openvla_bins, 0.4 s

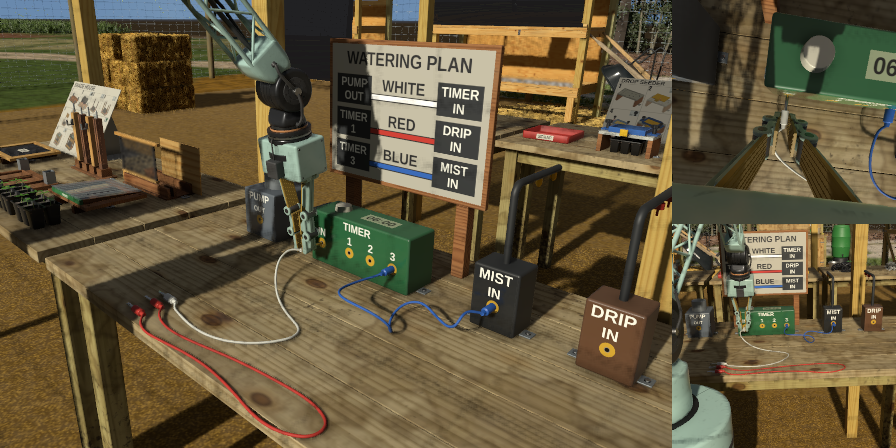R -70 37 1265, 10 89 44, 72 24 -65, 13. Base. Camera 538, 1 -94 -34

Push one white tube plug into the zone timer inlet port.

133 126 133 128 128 128 0 128 128 128
